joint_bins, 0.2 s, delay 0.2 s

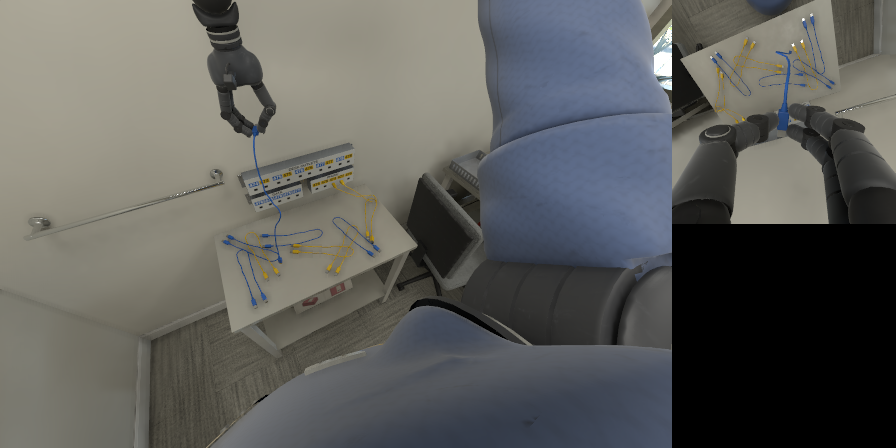R joints 126 28 -109 106 -81 25 98, 742 -106 607, 9 -3 -100, 39 92 0, 10, tips 0 -18 176, 15 15 178, -15 14 177. Torso joints 880. Base. Head -27 51. Camera 126 -40 910, 56 -28 -78, -45 -89 0

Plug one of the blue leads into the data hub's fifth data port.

143 135 112 138 139 135 128 0 128 128 128 128 128 128 128 128 128 127 128 128 128 128 128
